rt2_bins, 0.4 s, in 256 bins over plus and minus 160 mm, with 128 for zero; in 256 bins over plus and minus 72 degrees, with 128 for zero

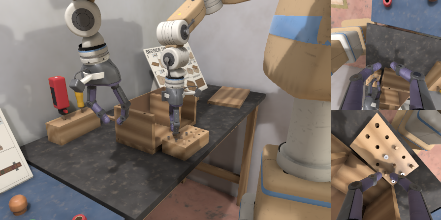R 367 -151 69, 0 0 -100, -45 90 0, 17, tips 0 -17 146, 0 16 146. L 449 87 191, -7 -20 -98, 100 -2 -7, 20, tips 0 19 146, 0 -18 147. Base. Camera 145 582 430, 30 -88 -36, -95 -33 0

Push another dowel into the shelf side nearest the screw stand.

0 128 128 124 128 128 128 239 128 132 128 128 125 128 128 128 128 128 128 128 214 128 128 128 128 128 128 128 128 128
